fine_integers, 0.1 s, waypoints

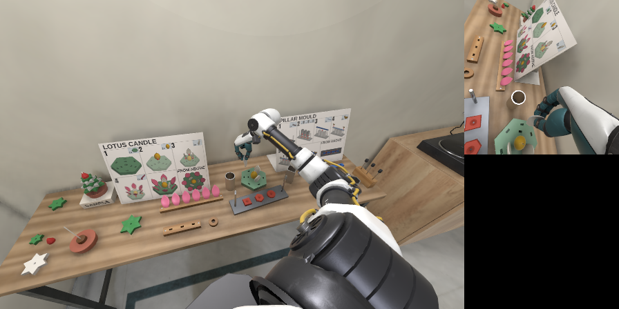R 452 -488 181, -11 -6 -99, 89 45 -13, 1, tips 16 38 125, 24 54 125, 8 53 125, -10 43 56, -22 42 51. Base. Head -42 42. Camera 53 -62 728, 55 -49 -68, -66 -75 0
45160,-48758,18097,-16087,-26170,1647,73,1574,3795,12502,2411,5425,12535,756,5311,12543,-983,4295,5558,-2209,4202,5065,0,0,0,-7250,7382

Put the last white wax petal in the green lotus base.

45051,-49859,17298,-14138,-27354,1717,92,1605,5392,11965,2222,4825,12281,557,4391,11999,-995,4232,5588,-2175,4204,5056,2,1,-2,-7222,7384
